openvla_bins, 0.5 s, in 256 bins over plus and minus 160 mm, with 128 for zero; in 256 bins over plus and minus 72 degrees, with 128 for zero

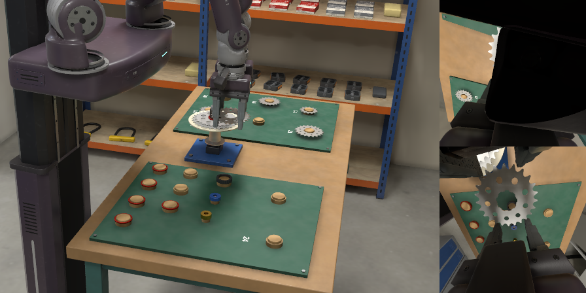R 21 -60 1600, -5 91 40, 99 9 -10, 51. L 35 -108 1702, -3 91 42, -99 -7 9, 50. Base. Camera 793, 4 -91 -42

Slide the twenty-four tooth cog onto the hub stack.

110 93 172 128 134 131 130 116 94 172 127 134 131 130 128 128 128
